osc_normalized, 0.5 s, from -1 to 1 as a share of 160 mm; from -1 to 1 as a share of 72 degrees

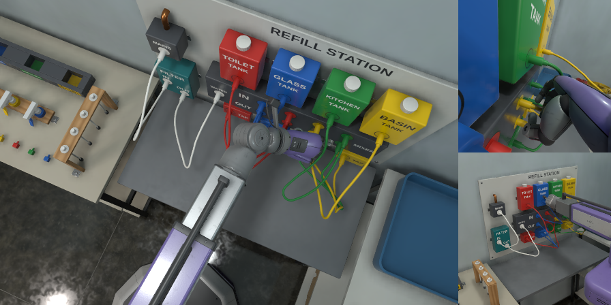R 718 -318 1044, 45 -25 -86, -17 -97 19, 8, tips 17 29 104, 18 66 105, 6 37 90, -9 31 79, -18 32 70. Base. Camera 377 -174 2017, 25 6 -97, 23 -97 -1

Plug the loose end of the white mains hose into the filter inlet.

[-0.013, 0.209, 0.182, 0.080, -0.015, -0.002, 0.83, 0.000, 0.000, 0.000, 0.000, 0.000, 0.000, -0.001, -0.006, -0.024, 0.000, 0.000, 0.000, 0.000, 0.000, 0.000, 0.000, 0.000, 0.000]
